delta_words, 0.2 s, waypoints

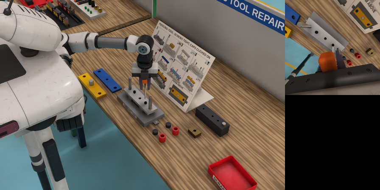R 5 973 1162, 0 100 1, 100 0 -4, 21. Base. Camera 1140, 0 66 75, 100 1 0

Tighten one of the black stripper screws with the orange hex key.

R up 3 near 1 ccw 30 close 21 B500500500
